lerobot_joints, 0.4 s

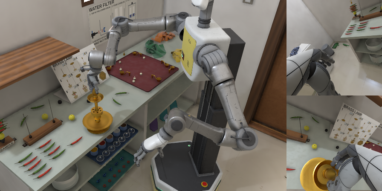R joints 84 26 -81 88 78 -96 148, 660 13 275, -12 32 -94, 33 -88 -34, 40, tips 14 22 134, 26 79 135, 7 79 135, -11 43 71. L joints -18 48 14 135 37 -79 29, 421 501 223, 0 0 -100, -99 -17 0, 104, tips 9 10 133, 25 -112 135, 7 -113 135, -11 -113 131. Torso joints 844. Base. Camera 601 1301 1189, -14 -79 -60, -99 16 2
{"right_j1.pos": 84.2, "right_j2.pos": 25.8, "right_j3.pos": -80.5, "right_j4.pos": 88.5, "right_j5.pos": 78.4, "right_j6.pos": -96.0, "right_j7.pos": 148.5, "right_grip.pos": 39, "right_thumb_x.pos": 13.9, "right_thumb_y.pos": 22.2, "right_thumb_z.pos": 133.8, "right_index_x.pos": 25.6, "right_index_y.pos": 78.8, "right_index_z.pos": 135.2, "right_middle_x.pos": 7.1, "right_middle_y.pos": 78.5, "right_middle_z.pos": 135.3, "right_ring_x.pos": -10.7, "right_ring_y.pos": 43.3, "right_ring_z.pos": 71.2, "left_j1.pos": -18.3, "left_j2.pos": 47.9, "left_j3.pos": 13.7, "left_j4.pos": 135.1, "left_j5.pos": 36.8, "left_j6.pos": -78.7, "left_j7.pos": 29.5, "left_grip.pos": 100, "left_thumb_x.pos": 8.8, "left_thumb_y.pos": 10.0, "left_thumb_z.pos": 133.1, "left_index_x.pos": 24.9, "left_index_y.pos": -112.4, "left_index_z.pos": 134.9, "left_middle_x.pos": 6.5, "left_middle_y.pos": -112.6, "left_middle_z.pos": 135.3, "left_ring_x.pos": -11.4, "left_ring_y.pos": -113.3, "left_ring_z.pos": 131.3, "t1.pos": 843.7, "forward.pos": 0.0, "left.pos": 0.0, "turn_left.pos": 0.0}

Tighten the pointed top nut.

{"right_j1.pos": 84.5, "right_j2.pos": 25.4, "right_j3.pos": -80.7, "right_j4.pos": 87.9, "right_j5.pos": 77.9, "right_j6.pos": -95.5, "right_j7.pos": 145.5, "right_grip.pos": 33, "right_thumb_x.pos": 14.0, "right_thumb_y.pos": 26.6, "right_thumb_z.pos": 133.8, "right_index_x.pos": 25.6, "right_index_y.pos": 76.8, "right_index_z.pos": 135.2, "right_middle_x.pos": 7.1, "right_middle_y.pos": 75.5, "right_middle_z.pos": 135.4, "right_ring_x.pos": -10.7, "right_ring_y.pos": 43.2, "right_ring_z.pos": 70.7, "left_j1.pos": -18.3, "left_j2.pos": 47.9, "left_j3.pos": 13.7, "left_j4.pos": 135.1, "left_j5.pos": 36.8, "left_j6.pos": -78.7, "left_j7.pos": 29.4, "left_grip.pos": 100, "left_thumb_x.pos": 8.8, "left_thumb_y.pos": 9.9, "left_thumb_z.pos": 133.1, "left_index_x.pos": 24.9, "left_index_y.pos": -112.5, "left_index_z.pos": 134.8, "left_middle_x.pos": 6.5, "left_middle_y.pos": -112.6, "left_middle_z.pos": 135.3, "left_ring_x.pos": -11.4, "left_ring_y.pos": -113.3, "left_ring_z.pos": 131.3, "t1.pos": 843.7, "forward.pos": 0.0, "left.pos": 0.0, "turn_left.pos": 0.0}
